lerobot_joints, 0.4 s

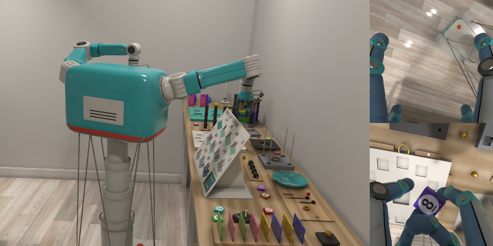R joints 101 92 -110 93 -71 74 29, 434 -512 201, 1 0 -100, -97 26 -1, 7, tips 0 -38 123, 19 0 125, 0 -18 79, -24 0 126. L joints 96 48 -67 112 -75 95 -8, 378 110 276, 0 0 -100, -5 -100 0, 126, tips 0 73 123, 73 0 123, 0 -73 123, -73 0 123. Torso joints 468. Base. Camera -1355 -737 665, 92 28 -29, 31 -95 6
{"right_j1.pos": 101.0, "right_j2.pos": 92.1, "right_j3.pos": -110.5, "right_j4.pos": 93.1, "right_j5.pos": -70.8, "right_j6.pos": 73.9, "right_j7.pos": 28.9, "right_grip.pos": 5, "right_thumb_x.pos": 0.0, "right_thumb_y.pos": -37.8, "right_thumb_z.pos": 123.5, "right_index_x.pos": 18.8, "right_index_y.pos": 0.0, "right_index_z.pos": 125.3, "right_middle_x.pos": 0.0, "right_middle_y.pos": -17.6, "right_middle_z.pos": 79.1, "right_ring_x.pos": -24.3, "right_ring_y.pos": 0.0, "right_ring_z.pos": 126.4, "left_j1.pos": 95.7, "left_j2.pos": 47.6, "left_j3.pos": -67.0, "left_j4.pos": 111.6, "left_j5.pos": -74.8, "left_j6.pos": 94.6, "left_j7.pos": -7.6, "left_grip.pos": 100, "left_thumb_x.pos": 0.0, "left_thumb_y.pos": 72.7, "left_thumb_z.pos": 123.1, "left_index_x.pos": 72.8, "left_index_y.pos": 0.0, "left_index_z.pos": 123.1, "left_middle_x.pos": 0.0, "left_middle_y.pos": -72.8, "left_middle_z.pos": 123.1, "left_ring_x.pos": -72.8, "left_ring_y.pos": 0.0, "left_ring_z.pos": 123.1, "t1.pos": 468.3, "forward.pos": 0.0, "left.pos": 0.0, "turn_left.pos": 0.0}

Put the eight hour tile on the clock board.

{"right_j1.pos": 97.7, "right_j2.pos": 76.5, "right_j3.pos": -110.2, "right_j4.pos": 92.7, "right_j5.pos": -71.2, "right_j6.pos": 66.3, "right_j7.pos": 68.7, "right_grip.pos": 5, "right_thumb_x.pos": 0.0, "right_thumb_y.pos": -37.9, "right_thumb_z.pos": 123.5, "right_index_x.pos": 14.3, "right_index_y.pos": 0.0, "right_index_z.pos": 123.8, "right_middle_x.pos": 0.0, "right_middle_y.pos": -17.6, "right_middle_z.pos": 78.9, "right_ring_x.pos": -18.6, "right_ring_y.pos": 0.0, "right_ring_z.pos": 125.0, "left_j1.pos": 95.7, "left_j2.pos": 47.5, "left_j3.pos": -67.1, "left_j4.pos": 111.6, "left_j5.pos": -74.8, "left_j6.pos": 94.6, "left_j7.pos": -7.7, "left_grip.pos": 100, "left_thumb_x.pos": 0.0, "left_thumb_y.pos": 72.7, "left_thumb_z.pos": 123.1, "left_index_x.pos": 72.8, "left_index_y.pos": 0.0, "left_index_z.pos": 123.1, "left_middle_x.pos": 0.0, "left_middle_y.pos": -72.8, "left_middle_z.pos": 123.1, "left_ring_x.pos": -72.8, "left_ring_y.pos": 0.0, "left_ring_z.pos": 123.1, "t1.pos": 468.3, "forward.pos": 0.2, "left.pos": 0.0, "turn_left.pos": 0.0}
